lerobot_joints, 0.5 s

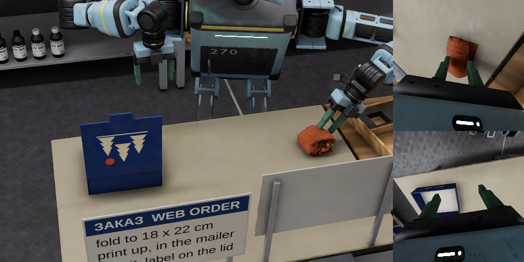R joints 149 60 -88 122 -65 103 -134, 402 -266 211, 1 1 -100, -33 94 0, 90. L joints 119 80 -86 126 -74 62 -121, 436 272 73, 16 -52 -84, -27 80 -54, 40. Torso joints 315. Base. Camera 1944 -115 1293, -77 -1 -64, -3 100 2
{"right_j1.pos": 149.0, "right_j2.pos": 59.8, "right_j3.pos": -87.6, "right_j4.pos": 121.8, "right_j5.pos": -65.5, "right_j6.pos": 103.2, "right_j7.pos": -134.1, "right_grip.pos": 82, "left_j1.pos": 119.1, "left_j2.pos": 80.4, "left_j3.pos": -85.8, "left_j4.pos": 125.5, "left_j5.pos": -74.0, "left_j6.pos": 61.8, "left_j7.pos": -120.6, "left_grip.pos": 36, "t1.pos": 314.9, "forward.pos": 0.0, "left.pos": 0.0, "turn_left.pos": 0.0}

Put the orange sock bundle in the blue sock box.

{"right_j1.pos": 149.0, "right_j2.pos": 59.7, "right_j3.pos": -87.7, "right_j4.pos": 122.0, "right_j5.pos": -65.5, "right_j6.pos": 103.1, "right_j7.pos": -133.9, "right_grip.pos": 82, "left_j1.pos": 131.9, "left_j2.pos": 57.8, "left_j3.pos": -89.3, "left_j4.pos": 121.0, "left_j5.pos": -81.0, "left_j6.pos": 91.1, "left_j7.pos": -98.0, "left_grip.pos": 76, "t1.pos": 315.7, "forward.pos": -0.1, "left.pos": 0.0, "turn_left.pos": 0.0}
